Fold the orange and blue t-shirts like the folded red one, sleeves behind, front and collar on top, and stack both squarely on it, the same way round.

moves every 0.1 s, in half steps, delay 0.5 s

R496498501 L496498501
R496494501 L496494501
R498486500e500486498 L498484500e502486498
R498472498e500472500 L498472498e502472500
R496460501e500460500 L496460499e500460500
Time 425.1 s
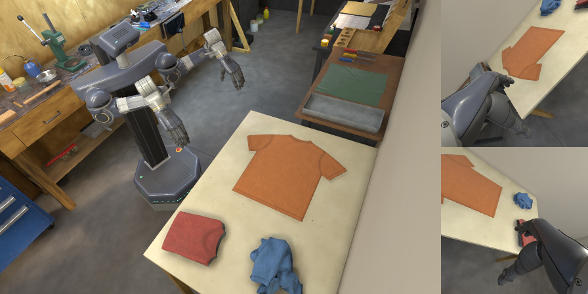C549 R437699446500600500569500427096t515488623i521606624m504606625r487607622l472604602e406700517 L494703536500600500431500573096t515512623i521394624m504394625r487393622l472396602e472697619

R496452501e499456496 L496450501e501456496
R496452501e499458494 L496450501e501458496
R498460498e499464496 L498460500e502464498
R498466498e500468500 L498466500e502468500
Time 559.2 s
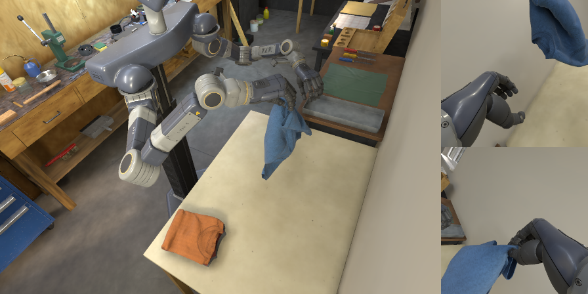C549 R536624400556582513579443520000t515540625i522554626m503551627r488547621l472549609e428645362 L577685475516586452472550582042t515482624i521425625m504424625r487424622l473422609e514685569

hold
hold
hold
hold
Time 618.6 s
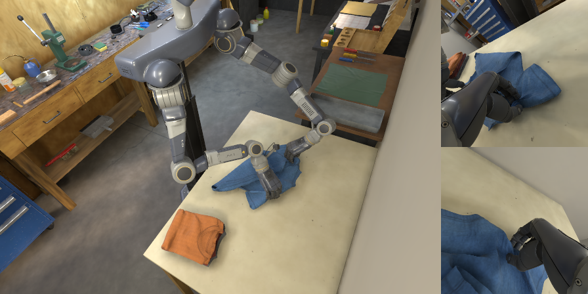C549 R534761407502600498554498416013t515530625i521559625m504556625r488553622l472557610e444707406 L565761456498600501600502501008t515467624i521443626m504444625r487448622l472444610e557679510

Ri500494499 Lt500492499
R498506500t501508499m500498499 L500504502t501482494i500508498m501504498r500498500l500498500
Rt503524493i499488495m500494497 L498504502t503469485i499516494m501509496
Rt505538484i498482491m501491494 Lt505459476i499522491m501513494r500499500l500499500
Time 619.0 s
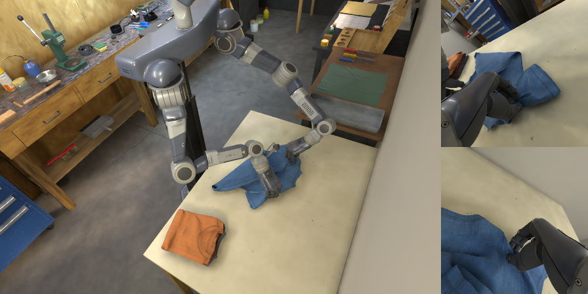C549 R534761407502600498554498416008t515530624i521554626m504550626r487547622l472550609e444707406 L565761456498600500600502501003t515464625i521443625m504448625r487453622l473451610e558679511

Rt506541480i498479489m501488493 Li498521490
hold
R498506498t506540479i497478488 Lm502513494r500501500
Rt506541479 L500506502i497521490l500501500
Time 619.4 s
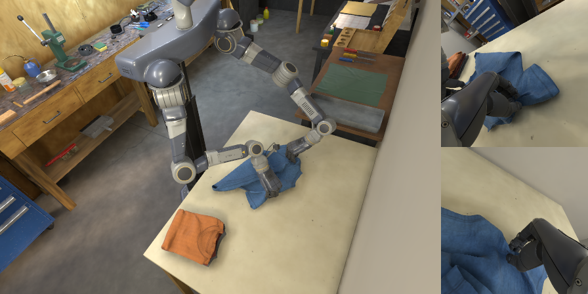C549 R535761407502600498554497416003t514530624i521549625m504547625r487547622l473549610e444707406 L566761456498600500600502501000t515460625i521443625m504447626r487452622l473450610e558679511

Ri497477488
hold
L498504502
hold
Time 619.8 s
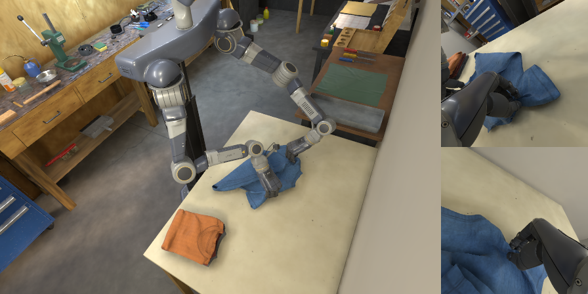C549 R534761407502600498554498416001t514533624i521549625m504548626r487547622l473549610e444707406 L565761456498600500600502501000t516458624i524444625m503448625r487452622l473450610e558679511

hold
hold
hold
hold
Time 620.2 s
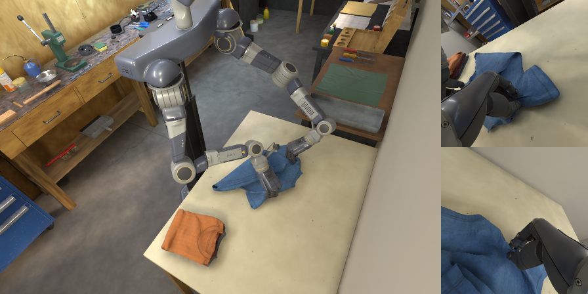C549 R534761407502600498554497416000t515533624i521549625m504548626r487547622l473549610e444707406 L565761456498600500600502501000t515458624i522444625m503448625r487452622l473451610e558679511

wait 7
R498494498 L500492502500500498500
R497480497 L501480504
R497468495 L499470506500498498500
R495464497498498498500 L497464507500498498500
R495460497 L495460507499498496500
R497458495 L495458505
R499458494500498500500e504490483 L497458505502498498500
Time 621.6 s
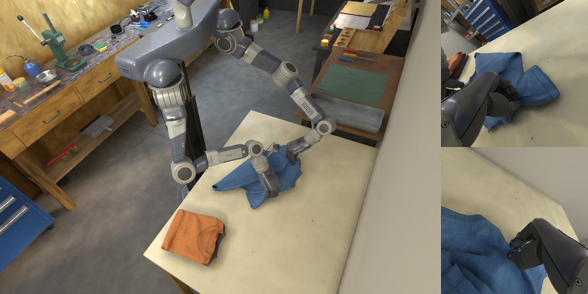C549 R534761407501600498554498416001t515533624i521549625m504549626r487547622l473549610e444707406 L566760456499600500600501501000t515458624i522444625m503448626r487452622l473451610e558679512

R497458495e506490482 L499456504502498498500
R498454492498498498500e507490484 L497454505499498496500
R499452494 L493452504499498496500
R497450495498498500500 L493450504499498496500e512478516
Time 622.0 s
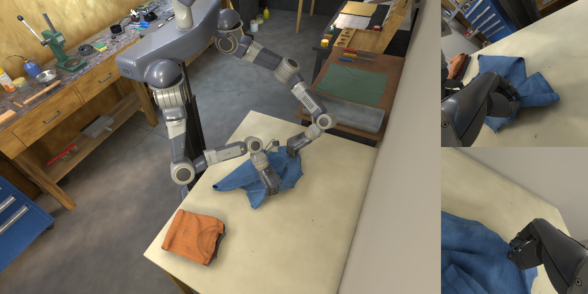C549 R534753406502600497555496417001t515533624i521549625m504549626r487547622l473549610e443706405 L566753457501600500600499503000t515458624i522444625m503448626r487452622l473451610e561678519

R497448495498496500500 L493450506500496498500e514476515
R499446494500494498500 L493446506502494498500
R500444492500492498500 L491444504502492498500
R500442490498492498500 L490442502500492498500
